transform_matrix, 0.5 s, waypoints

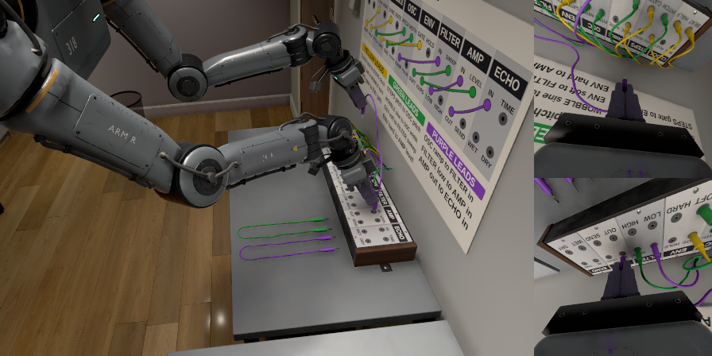R 610 21 98, 48 -12 -87, 17 98 -4, 5. L 646 289 209, 49 1 -87, -17 98 -9, 5. Base. Camera 333 -645 729, 3 78 -63, 99 -9 -5
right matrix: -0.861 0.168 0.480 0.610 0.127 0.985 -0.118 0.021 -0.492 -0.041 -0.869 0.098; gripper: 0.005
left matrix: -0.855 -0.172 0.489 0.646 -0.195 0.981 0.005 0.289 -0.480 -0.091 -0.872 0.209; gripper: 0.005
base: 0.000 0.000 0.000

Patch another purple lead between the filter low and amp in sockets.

right matrix: -0.858 0.168 0.485 0.607 0.124 0.985 -0.121 0.019 -0.498 -0.044 -0.866 0.084; gripper: 0.000
left matrix: -0.855 -0.172 0.489 0.646 -0.195 0.981 0.005 0.290 -0.480 -0.091 -0.872 0.208; gripper: 0.000
